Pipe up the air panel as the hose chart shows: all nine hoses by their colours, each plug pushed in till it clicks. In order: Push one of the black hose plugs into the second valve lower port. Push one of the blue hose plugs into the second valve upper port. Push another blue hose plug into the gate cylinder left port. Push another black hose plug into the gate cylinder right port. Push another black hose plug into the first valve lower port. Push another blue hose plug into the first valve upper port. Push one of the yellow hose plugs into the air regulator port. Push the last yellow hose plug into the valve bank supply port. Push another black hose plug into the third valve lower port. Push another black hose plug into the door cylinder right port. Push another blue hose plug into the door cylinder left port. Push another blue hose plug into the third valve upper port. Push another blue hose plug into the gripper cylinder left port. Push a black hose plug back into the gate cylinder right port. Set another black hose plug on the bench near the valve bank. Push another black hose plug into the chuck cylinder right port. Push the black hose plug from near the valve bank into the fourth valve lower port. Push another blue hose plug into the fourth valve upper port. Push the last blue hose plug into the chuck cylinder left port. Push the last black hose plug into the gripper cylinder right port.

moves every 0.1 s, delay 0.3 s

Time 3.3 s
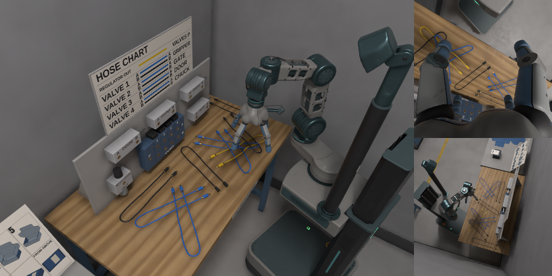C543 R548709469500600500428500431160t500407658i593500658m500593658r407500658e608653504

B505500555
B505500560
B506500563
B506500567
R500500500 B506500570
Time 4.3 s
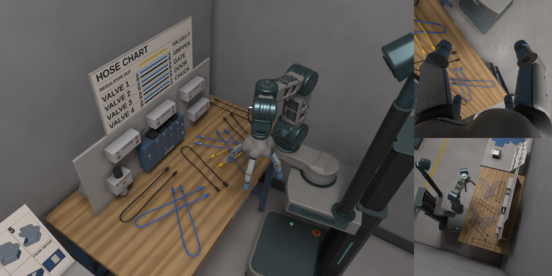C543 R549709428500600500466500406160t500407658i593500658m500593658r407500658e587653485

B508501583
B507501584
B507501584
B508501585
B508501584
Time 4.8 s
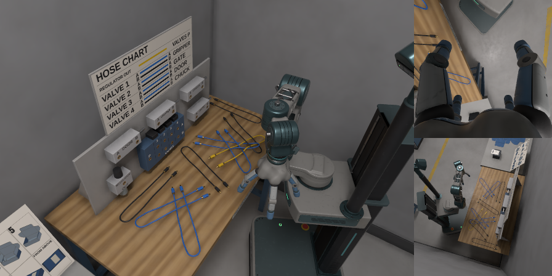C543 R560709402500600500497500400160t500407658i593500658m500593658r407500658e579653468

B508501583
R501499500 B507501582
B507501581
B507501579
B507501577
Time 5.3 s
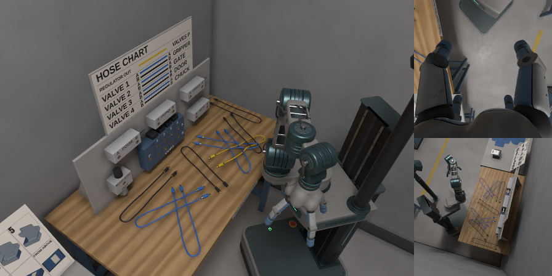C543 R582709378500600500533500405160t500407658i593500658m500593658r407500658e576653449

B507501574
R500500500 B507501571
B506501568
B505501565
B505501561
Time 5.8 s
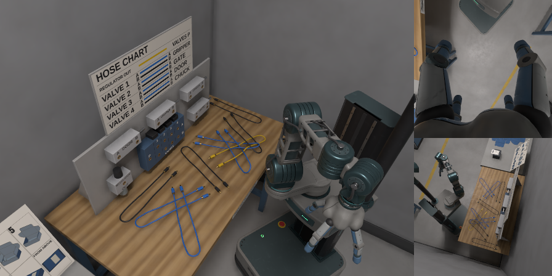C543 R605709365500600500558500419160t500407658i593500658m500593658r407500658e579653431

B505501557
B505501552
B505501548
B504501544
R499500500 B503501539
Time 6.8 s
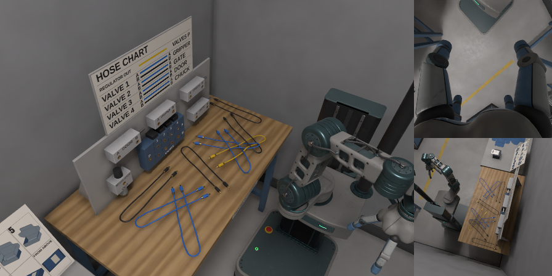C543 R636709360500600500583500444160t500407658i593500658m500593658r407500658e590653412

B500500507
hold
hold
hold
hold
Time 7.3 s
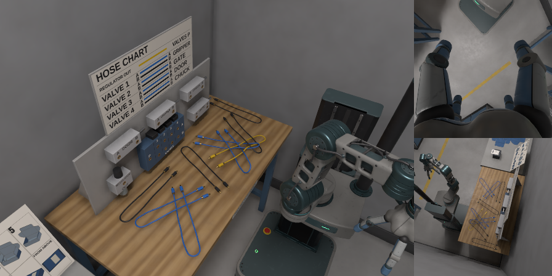C543 R640709360500600500585500447160t500407658i593500658m500593658r407500658e592653410

R499500501
R497501501
R494503502501499499500
R491504503
R489505505501498499500
R487506507501498499500
R484507508502498498500
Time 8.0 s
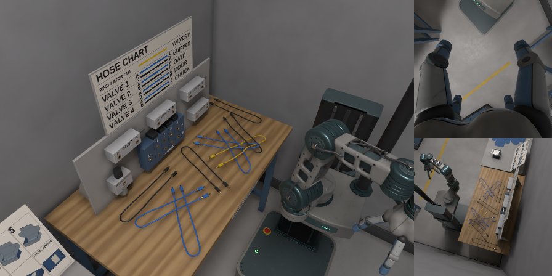C543 R638710361501600500585500448160t500407658i593500658m500593658r407500658e590653412

R482508510502498498500
R481510512502498498500
R480510515502497497500
R479511518503497496500
R479512521503497496500
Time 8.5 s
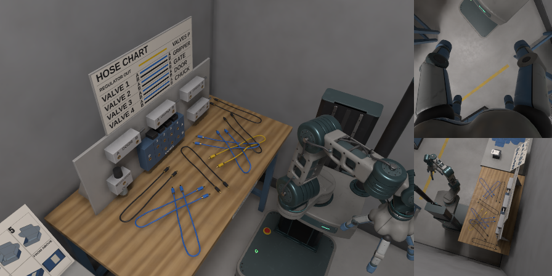C543 R630713365504600503587498451160t500407658i593500658m500593658r407500658e585652419

R479512524503497495500
R480512528503497494500
R481513531504497493500
R483513534504497492500e490499530
R486512537503497491500
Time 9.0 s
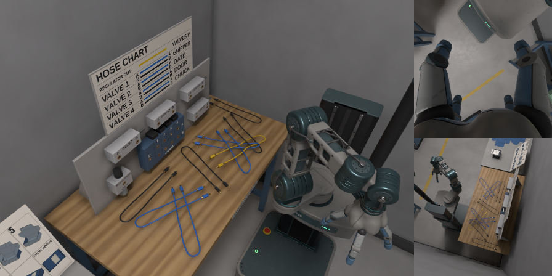C543 R618720378513599509590492456160t500407658i593500658m500593658r407500658e578653432

R490511542503497490500
R495510543502497489500
R499510544502498487500
R501508545502501487500
R496508535503509488500e510499533
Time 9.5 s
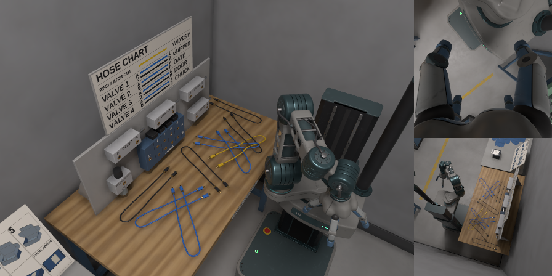C543 R612726397527595514590480460160t500407658i593500658m500593658r407500658e575653452

R480511517507524491500e513495520
R454515501514542494500
R430519496519554495500
R418522506521559495500
R416524527521561493500e478505507
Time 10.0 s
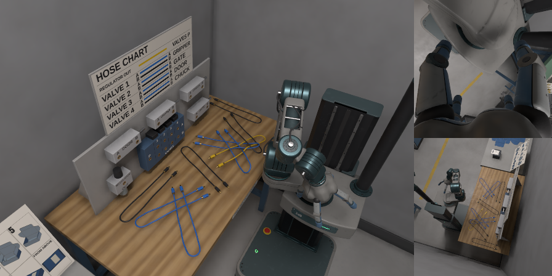C543 R604732413551586508565468431160t500407658i593500658m500593658r407500658e581652465

R421526548521562490500e473509522
R430527567519561487500e474511536
R441526579518559485500e479513546
R451523586518554487500
R457518587519547489500
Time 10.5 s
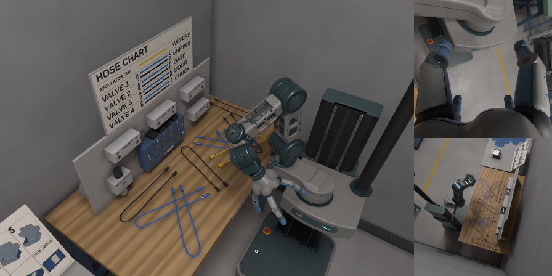C543 R566743426559578479470497405160t500407658i593500658m500593658r407500658e569656472

R462513587521541490500
R470509590522538490500
R482505593521538488500
R496502593519539487500
R509500591518539485500
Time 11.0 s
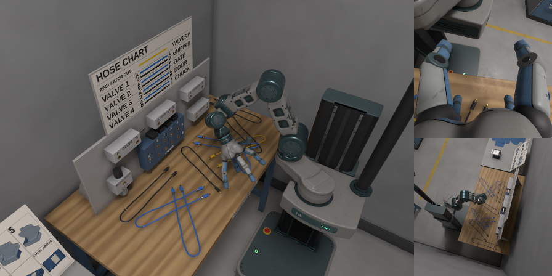C543 R542753471546577455411534469160t500407658i593500658m500593658r407500658e564662496

R523498588516540483500
R535497583514540482500
R546495576512540482500
R553493566510539482500
R549492552509536486500
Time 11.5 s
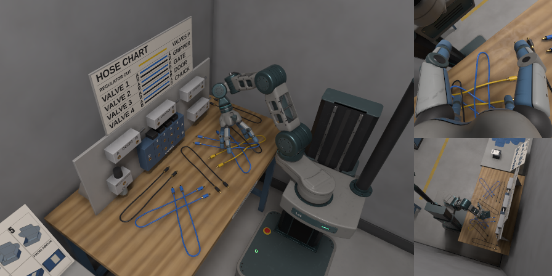C543 R546754520532580449431557545160t500407658i593500658m500593658r407500658e571668516

R528492534509526495500
R495494517513515506500e506490487
R461499506517513513500e496488475
R443508506519523512500e487490471
R440516512518536509500e483494472
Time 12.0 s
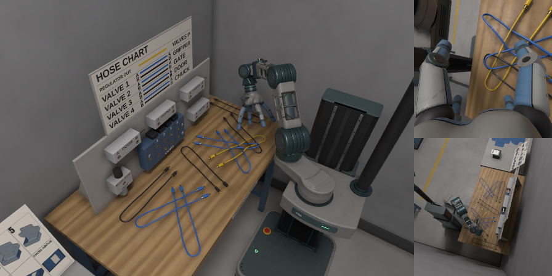C543 R568752547514583446483556581160t500407658i593500658m500593658r407500658e582670521

R447519518516543507500e484497474
R457517523514545507500e486499476
R465513525512544508500e488501476
R473509525511542508500e490500476
R481506525511540509500e492499477
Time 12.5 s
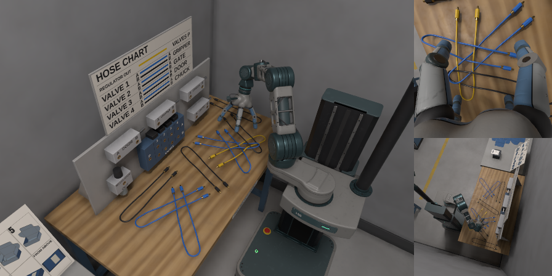C543 R538761556475595482536526590160t500407658i593500658m500593658r407500658e575667509

R488502525511538510500e493499476
R493499523510536510500e493500476
R498497520509533511500e496499478
R502495518509529511500e497500479
R506493517509527511500e498499480
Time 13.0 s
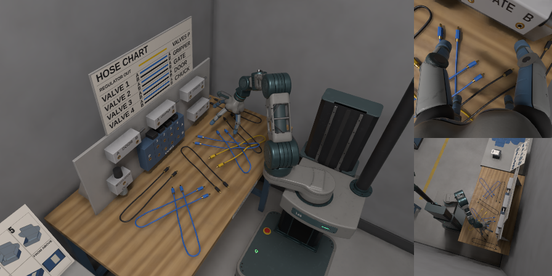C543 R529764570461590519581524553160t500407658i593500658m500593658r407500658e571668498

R508491514509524510500e498500481
R510491512508522510500e499500481
R510490509508519510500e500499484
R511491508507517509500e500500485
R510490507507514508500e500500487
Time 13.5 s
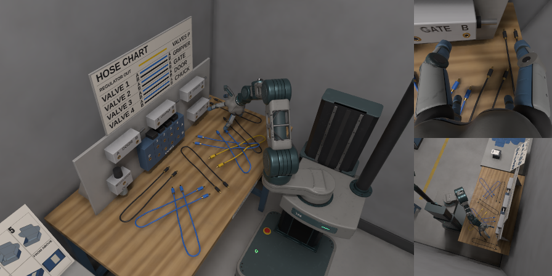C543 R532760580462577551592537512160t500407658i593500658m500593658r407500658e570668489

R510491504506512507500e500500490
R509493503505510506500e500499492
R508494503504508505500e500500494
R506495502503506504500e502501495
R505496502503504503500
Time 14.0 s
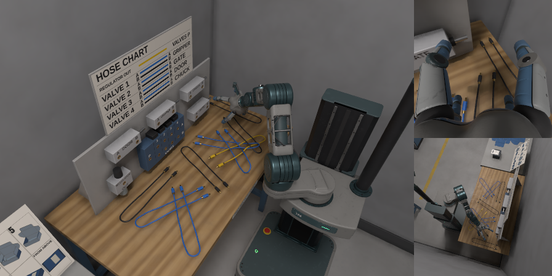C543 R538755584468564570585551492160t500407658i593500658m500593658r407500658e571668483

R503497501502503502500
hold
hold
hold
hold
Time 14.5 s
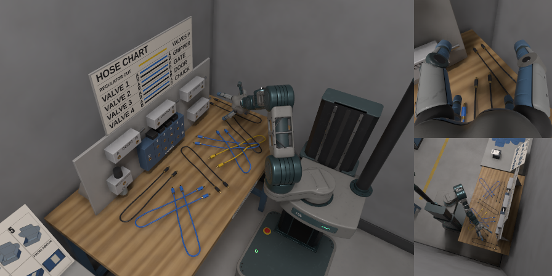C543 R541753585470559575581557487160t500407658i593500658m500593658r407500658e571669482

R496507502t500507500i493500500m500493500r507500500
R492516505t500512500i488500500m500488500r512500500
R486528509t500511500i489500500m500489500r511500500
R483535511t500511499i489500499m500489499r511500499
R484530510t500511500i489500500m500489500r511500500
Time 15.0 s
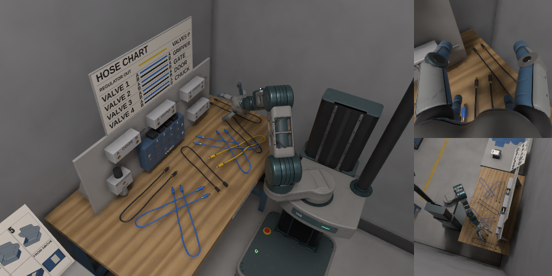C543 R539757587470559575581557487150t500416658i585500658m500585658r415500658e570670484

R489521506t500511500i489500500m500489500r511500500
R495510503t500512500i488500500m500488500r512500500
Rt500512500i489500500m500489500r511500500
Rt500512500i489500500m500489500r511500500
Rt500512500i489500500m500489500r511500500
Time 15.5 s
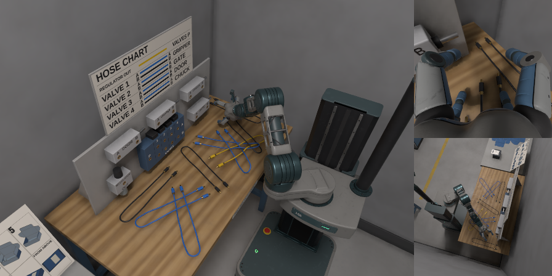C543 R533769591471559575581557487116t500434658i568500658m500568658r432500658e565679493

Rt500512500i489500500m500489500r511500500
Rt500512500i488500500m500488500r512500500
Rt500512500i488500500m500488500r512500500
Rt500512500i488500500m500488500r512500500
Rt500513500i487500500m500487500r513500500
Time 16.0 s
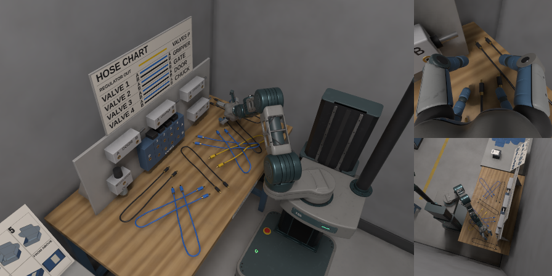C543 R533769590470559575581557487080t500453658i552500658m500552658r448500658e565679493

Rt500513500i487500500m500487500r513500500
R500502499t500506500i487500500m500487500r513500500
R500508497500499500500t500502500i496500500m500496500r504500500
R500515496500498500500t500508497i488500496m500488496r511500496
R500519496t500502499i497500499m500498499r503500499
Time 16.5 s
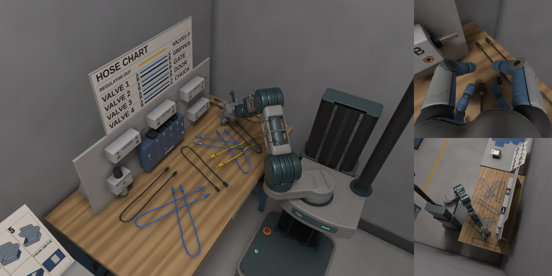C543 R533769590470559575581557487047t500469658i535500658m500535658r465500658e565679493

R500520496500499500500t500508497i487500495m500487495r513500495
R499515497t500512495i480500491m500480491r521500491
R500511499t500515494i476500489m500476489r524500489
R500508500t500497502i504500503m500504503r496500503
R500507500t500494506i510500508m500509508r490500508
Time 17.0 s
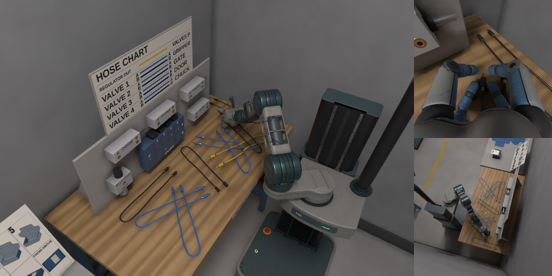C543 R532778588469559574581557489023t500478654i520500653m500520653r480500653e565684496

R501508500i510500508r489500509
R501509500t500506502i497500504m500498504r495500508
R501510500t500503499i496500499m500497500r492500506
Rt500512494i482500491m500483492r504500499
Rt500519488i471500481m500469481r517500490
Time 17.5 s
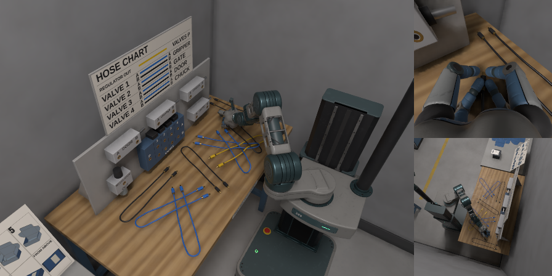C543 R532779588468558575581558490021t500479658i520500657m500520657r492500650e565685497

Rt500521487i470500479m500465476r521500486
R499508500499500500500t500518489m500470479r518500488
R499507499i474500481
R499503499
R499498499t500496504i506500505m500504504r487500510
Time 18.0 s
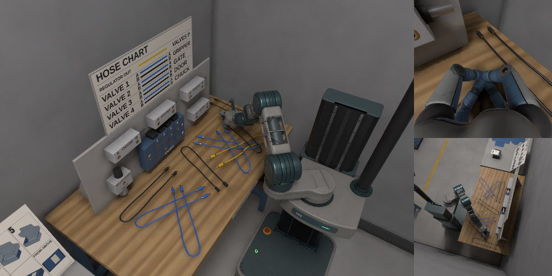C543 R533780589468558575581558490004t500488653i509500653m500512654r497500648e565686497

R499489499t500501499i496500498m500493496r497500503
R499480500t500512493i481500488m500478486r511500494
R500477500t500502499i498500499m500495497r496500502
R500480500t500508496i489500494m500486492r506500497
R500488500t500514492i480500487m500476485r515500490
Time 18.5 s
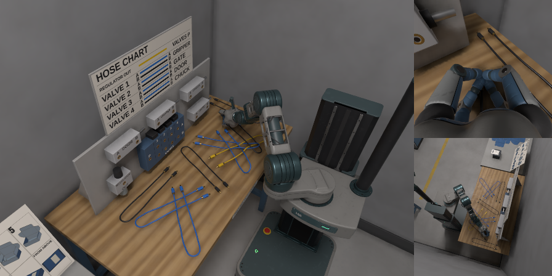C543 R532776588468559575581557489006t500487655i509500653m500512655r494500651e565683495

Rt500514492i480500487m500476485r515500490
Rt500512493i483500489m500479487r513500492
Rt500495503i507500504m500504502r489500506
Rt500497502i504500502m500501500r492500505
Rt500494502i507500503m500504501r489500505
Rt500491501i512500502m500510501r486500503
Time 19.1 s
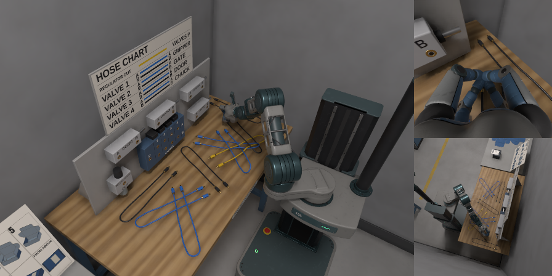C543 R532770588469559575581557489007t500487655i509500654m500513656r494500652e566679493

Rt500488501i515500502m500514502r485500502
Ri512500501m500512501
Rt500495500
Ri503500500r497500500
hold
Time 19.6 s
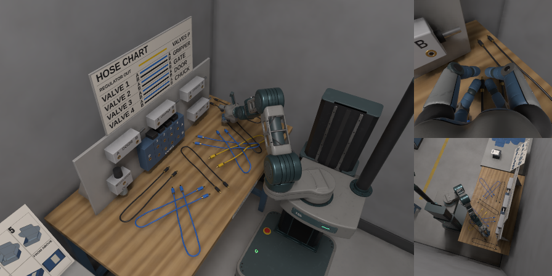C543 R532770588469559575581557489033t500473658i525500658m500526658r474500657e566679493

hold
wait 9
R500506500
R499513501
R499517501
R499518500
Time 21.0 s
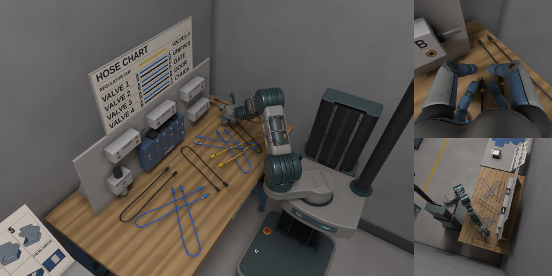C543 R532772588469559575581557489038t500472657i528500658m500529658r471500657e565680493

R499514499
R500510499
R500507500
R500508500
R500508499r498500501
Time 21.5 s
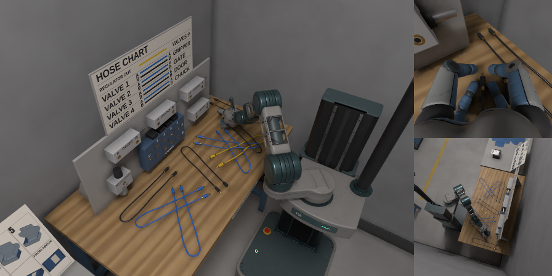C543 R532779589468558575581557489037t500472657i528500658m500528657r472500657e565685496

R500507499m500504502
Rm500505502r495500502
Rm500506502r494500503
Rm500507503r493500503
Rt500506500i494500500m500499502r500500502
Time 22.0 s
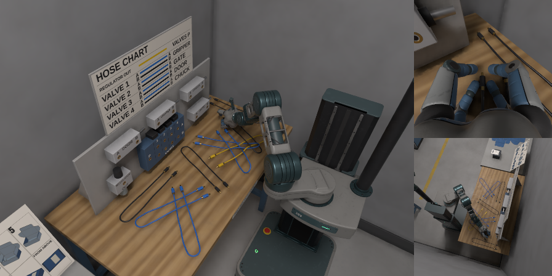C543 R532779589468558575581558490034t500472657i528500658m500525656r475500656e565685497

Rt500503500i496500499m500500501r500500501
Rt500510496i484500493m500487495r513500495
R499506500t500517491i472500485m500476487r525500487
Rt500522487i466500478m500468479r532500479
Rt500515491i477500484r530500480
Rt500510494i486500490
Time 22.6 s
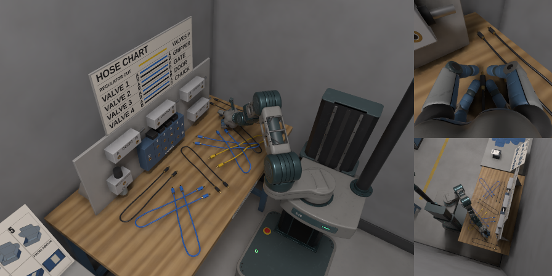C543 R532780589468558575581557489017t500483653i513500652m500519655r481500655e564686497

Rm500471481
hold
Ri487500491
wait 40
Rt500508496i490500493m500474483r526500483
R501503500t500507496m500474484r526500484
R501504500t500509495i488500492m500472482r528500482
Rt500510494i487500491m500471481r529500481
hold
hold
hold
hold
hold
hold
hold
hold
hold
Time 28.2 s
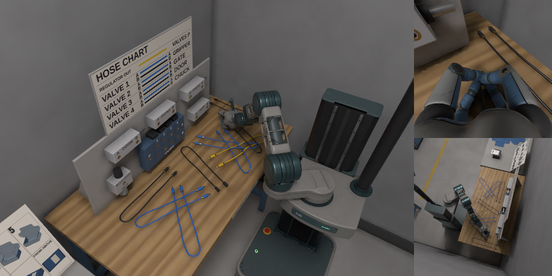C543 R532780589468558575581558489011t500488651i504500648m500518654r482500654e564686497

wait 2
R500501500
R500496500
R500487500
R500478500
R500476500
R500479500
R501487500r530500480
hold
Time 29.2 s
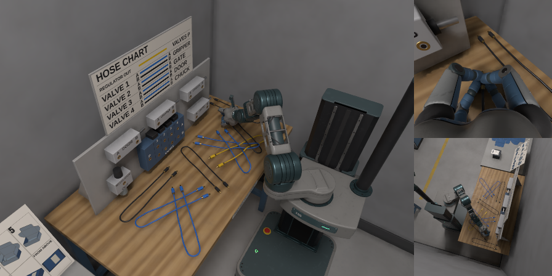C543 R532772589468559575581557489010t500488651i504500648m500517654r481500655e565681494

hold
hold
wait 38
R497498493500498500500
R494496483500495500500
R489494470500491500500
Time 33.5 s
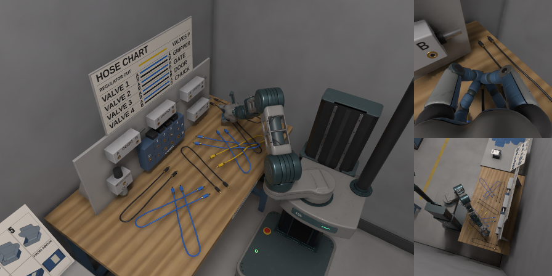C543 R532770589469559575581557489010t500488651i504500648m500517654r481500655e565679492

R485492459500488500500
R482491454500487500500
R480491453499486500500
R475492455499485500500
R471494457499485500500
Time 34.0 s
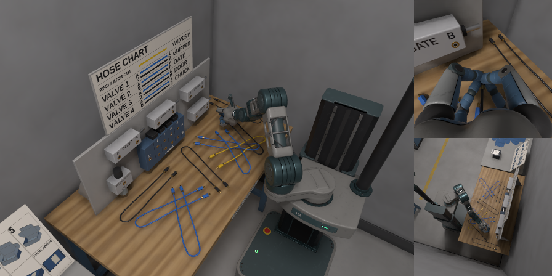C543 R526767574458559570582557501010t500488651i504500648m500517654r481500655e568673483

R467495459500485500500
R465495459500485500500
R465495460499485500500
R466494460499485500500
R466495460500485500500
